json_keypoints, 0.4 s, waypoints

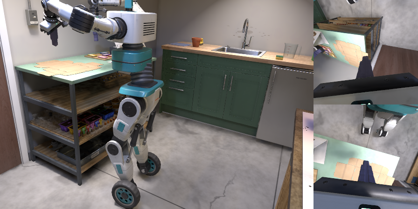R 409 -137 1083, -8 5 -100, 1 100 5, 0. L 368 305 1104, 42 -45 -79, 6 88 -47, 0. Base. Camera -658 1364 1307, 33 -87 -37, -93 -37 5
{"right": {"points": [418.1, -143.5, 1202.7, 408.5, -147.4, 1082.7, 408.7, -127.5, 1083.7]}, "left": {"points": [318.0, 359.0, 1198.8, 368.8, 313.9, 1099.4, 367.6, 296.3, 1108.8]}, "base": [0.0, 0.0, 0.000]}

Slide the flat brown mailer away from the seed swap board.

{"right": {"points": [447.9, -216.7, 1105.0, 437.8, -224.4, 985.2, 439.5, -204.5, 985.5]}, "left": {"points": [398.1, 307.5, 1120.9, 436.2, 252.3, 1020.9, 433.9, 235.4, 1031.3]}}
